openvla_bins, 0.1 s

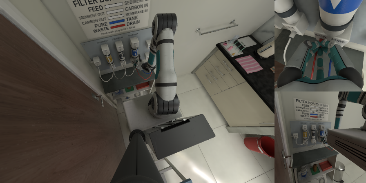R -21 -305 1010, -56 -35 75, 69 30 66, 9, tips 0 -12 147, 12 -4 147, 7 10 147, -9 11 147, -14 -3 147. Base. Camera 1013, 0 -36 -93

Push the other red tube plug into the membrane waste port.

128 128 128 128 128 128 14 128 128 128 128 128 128 128 128 128 128 128 128 128 128 128 128 128 128
